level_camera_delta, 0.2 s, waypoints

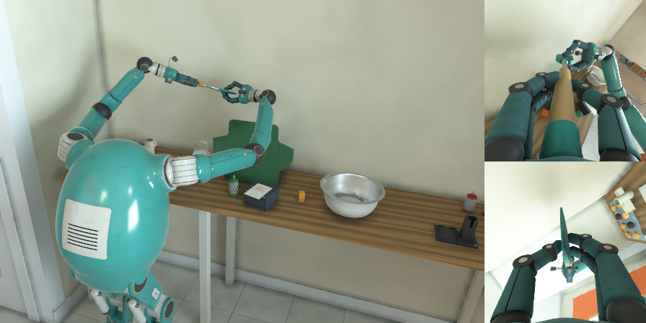R -53 610 1942, -80 9 60, -23 87 -44, 4, tips 0 -10 145, 12 10 146, -12 12 146. L -199 564 1916, 92 35 17, 30 -35 -89, 11, tips 0 15 145, 12 -15 146, -12 -12 145. Base. Camera 1027, 2 45 89, 100 -3 0

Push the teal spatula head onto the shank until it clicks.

R504501500500500500496t500530481i500482492m500467479 L502501500500501501489t500468481i500526487m500523488 B500500500
